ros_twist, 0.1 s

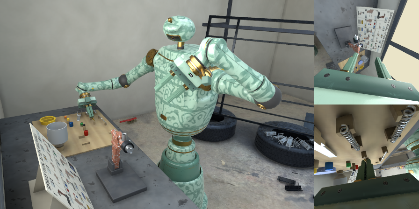R 453 -361 45, 1 77 -64, -100 2 0, 3. L 439 402 435, 62 -35 -71, 70 -18 70, 52. Base. Camera 887 1039 708, -51 -77 -37, -84 54 4

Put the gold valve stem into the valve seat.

right_twist: {linear: {x: -0.001, y: 0.019, z: 0.098}, angular: {x: 0.00, y: 0.00, z: 0.00}}
right_gripper: {position: 0.000}
left_twist: {linear: {x: 0.000, y: 0.000, z: 0.000}, angular: {x: 0.00, y: 0.00, z: 0.00}}
left_gripper: {position: 0.052}
cmd_vel: {linear: {x: 0.000, y: 0.000}, angular: {z: 0.00}}
